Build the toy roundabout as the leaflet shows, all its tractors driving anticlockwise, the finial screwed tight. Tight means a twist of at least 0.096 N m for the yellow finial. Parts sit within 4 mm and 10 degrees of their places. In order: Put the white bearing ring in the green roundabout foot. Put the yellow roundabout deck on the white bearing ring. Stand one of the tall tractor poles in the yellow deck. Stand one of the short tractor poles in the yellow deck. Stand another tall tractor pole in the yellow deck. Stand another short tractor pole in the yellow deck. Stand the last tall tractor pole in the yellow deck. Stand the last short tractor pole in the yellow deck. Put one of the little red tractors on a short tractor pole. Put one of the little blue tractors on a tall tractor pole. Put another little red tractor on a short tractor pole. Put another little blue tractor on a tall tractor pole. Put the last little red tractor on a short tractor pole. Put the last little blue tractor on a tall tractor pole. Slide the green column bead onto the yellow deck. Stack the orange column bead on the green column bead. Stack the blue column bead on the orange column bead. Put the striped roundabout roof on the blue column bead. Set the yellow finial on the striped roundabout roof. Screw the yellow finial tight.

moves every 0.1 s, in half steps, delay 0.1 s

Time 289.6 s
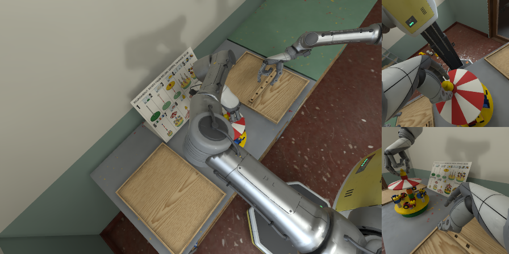C563 R564710412469575442405483527028t513520634i517581636m507547580r489543571e682652405 L511691356497600498422499563029t515471634i525426635m507427635r489456571e495610295

Lt501496500i500504500m500505500
Lt500501500i500504500m500505500
Li500504500m500505500
Li500504500m500499500
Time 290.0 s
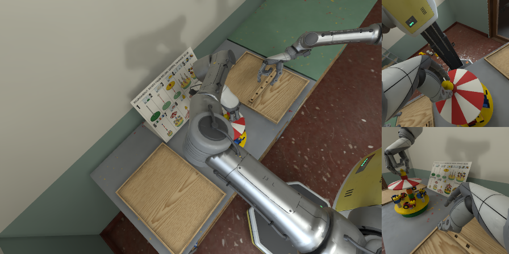C563 R564710412469575442405483527028t513520634i517581636m507547580r489543571e682652405 L511691356497600498422499563024t515472634i525431635m507431636r489456571e495610295

Li500504500m500499500
Lt500497500i500500499m500502500
Lt501486496i499505498m500508497r500500498
Lt502479494i499509497m499511496r500500497
Lt502478493i498511497m499512495r500500497
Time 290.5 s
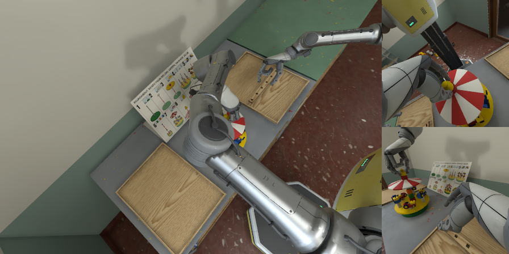C563 R564710412470575442405483527028t513520634i517581636m507547580r489543571e682652405 L511691356497600498422499563021t515470634i525432635m507432635r489456570e495610295

Lt502477493i498511497m499512495r500500497
Lt502477492i498512496m500512495r500500497
Lt502476492m500512495r500500497
Lt502475492i498512496r500500497
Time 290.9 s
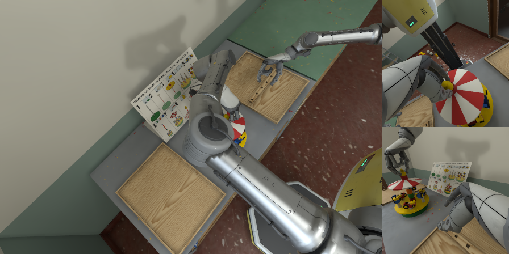C563 R564710412469575442405483527028t513520634i517581636m507547580r489543571e682652405 L511691356497600498422499563020t515469634i525433635m507433635r489456566e495610295

Lt502472490i498514495m499514494r500499497
Lt503468487i497516494m499516492r500499497
L501500497500512500500t503468487m499516493r500499497
L501502497500526500500t503468487
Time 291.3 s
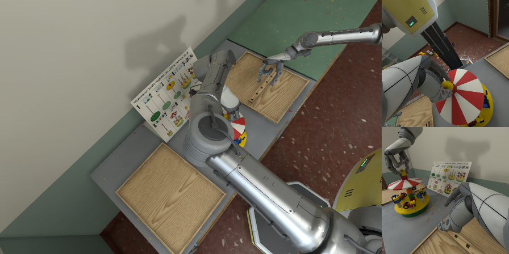C563 R564710412470575442405483527028t513520634i517581636m507547580r489543571e682652405 L511691356497600498423499563019t515468634i525433635m506433635r489455563e495610295

L501504497500532500500t503468488r500499498
L500506496500532500500t502468487i498517494
L500506496500532500500t502468488r499498499e519508519
L499506494500530500500t502468488m501513494
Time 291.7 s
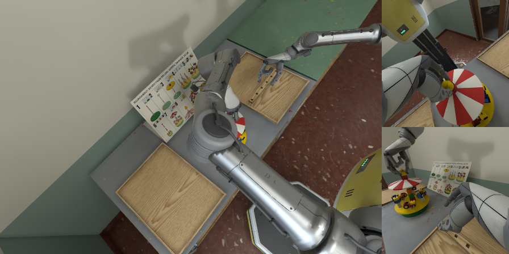C563 R565709412469575442405482527028t513520634i517581636m507547580r489543571e682652405 L512691356497600498436499577019t515468634i525432635m505435635r489454560e497612298

L497504495501518502500t502468487
Lt502468487
L497504495t502468487
L497504495500502500500t502468487
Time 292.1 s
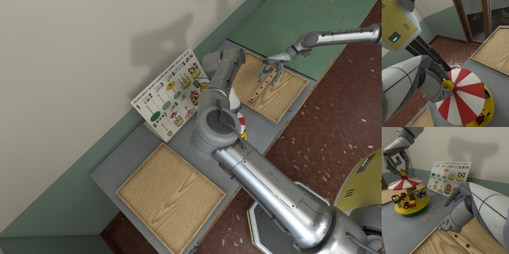C563 R565710412469575442405482527028t513520634i517581636m507547580r489543571e682652405 L512691356497600499447499585019t515468634i526433635m507435635r488453560e499611299

Lt502468487m499513494
Lt502468487
L497504495501504502500t501468487
L497504495501514502500t501468487
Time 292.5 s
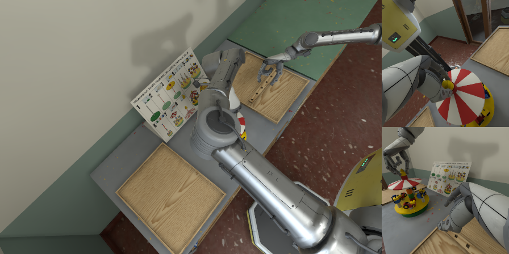C563 R564710412469575442405482527028t513520634i517581636m507547580r489543571e682652405 L512691356497600499448499585018t516468634i525433635m506435635r488453560e499611299

L499504494500526500500t501468487
L499504494500532500500t501469487
L499504494501532502500t501469487e514500515
L497504495501522502500t501469487m501512495
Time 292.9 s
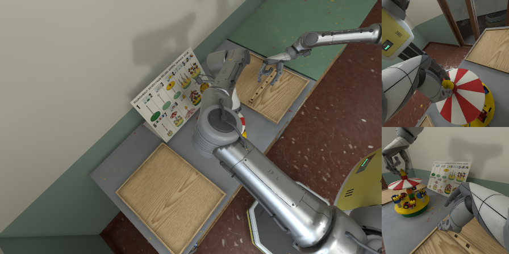C563 R565710413469575442405482527028t513520634i517581636m507547580r489543571e682652405 L512691356497600500466499594017t516468634i525432635m506437634r488453560e500611301

Lt500469487i497519493m500510495
Lt500469488m500510496
Lt500469488
L494502494500502500500t500469488
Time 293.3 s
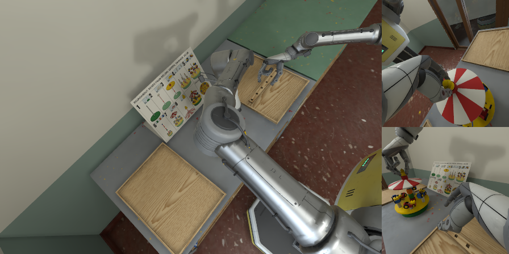C563 R565709412469575442405482527028t513520634i517581636m507547580r489543571e682652405 L512691356497600500470499595017t516468634i525432635m506437634r488453560e501611301

L494504494501512502500t500469488
L494504494501522502500t500469488m500509496
L495504496501528502500t500469488
L495504496500528500500t499469488
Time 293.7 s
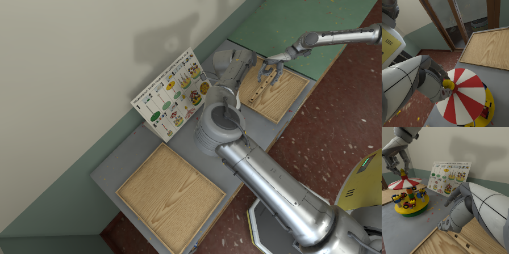C563 R565709412469575442405482527028t513520634i517581636m507547580r489543571e682652405 L512691356497600500483499599017t516467634i525431635m506438634r488453560e501611302

L495504496t499469488
L496504498501506502500t499471488i498521492
Lt499471488
Lt498471488
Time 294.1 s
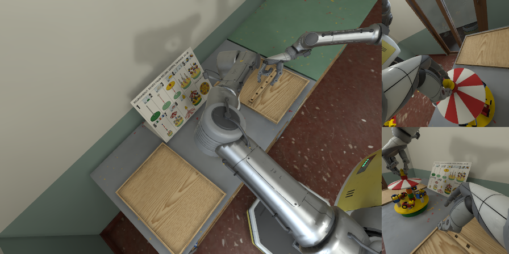C563 R564709412469575442405482527028t513520634i517581636m507547580r489543571e681652405 L512691355497600500490500599016t516466633i526430636m506438634r488453560e501611302

Lt498478492i498516494m500506497
L497502499t499493498i499506498m500502499
L497500499t500501500i499500500m500499500
L497498499i499500500
Lt500501500
L497498499t500501500i500501500m500499500
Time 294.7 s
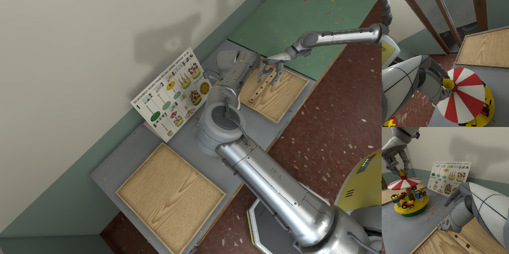C563 R564710412469575442405483527028t513520634i517581636m507547580r489543571e682652405 L512691355497600500490500600020t516467633i525427636m505436634r488453560e501611302

L496494498t499503500i500499500m500498500
L498482497t499507500i500495499m500491500r500502503e505488501
L497466495t498510501i500492499m501485500r500501505e503480498
L494440487t498511500i500489499m502481499r500501506e498464489
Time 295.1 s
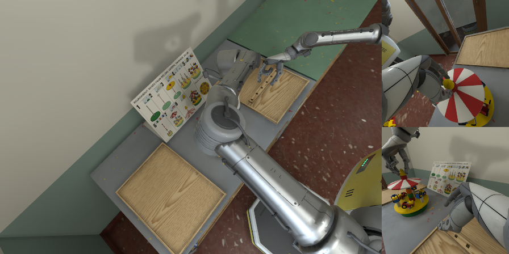C563 R564710412470575442405483527028t513520634i517581636m507547580r489543571e682652405 L511690355496600500490500600026t515470633i525425636m505432635r488453560e501609302

L489426474t498511500i500490500m501486500r501501506e489454474
L472436447i500494500m500494501r501501505e470456455
L457460421i500499500m500499501r501502504e453466435
L448480407r500501503e447476425
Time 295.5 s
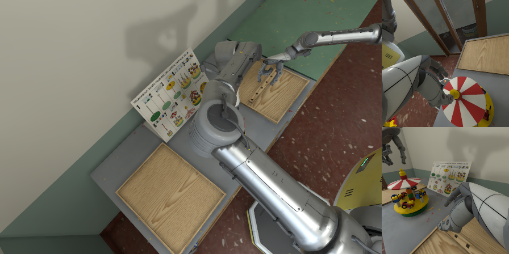C563 R565709413469575442405482527028t513520634i517581636m507547580r489543571e682652405 L507676348496600501491499600055t513484634i526413635m506413635r489455569e495597290

L446492404e449484421
L447498406e454490420
L447500406e458492420
L448500407e463494420
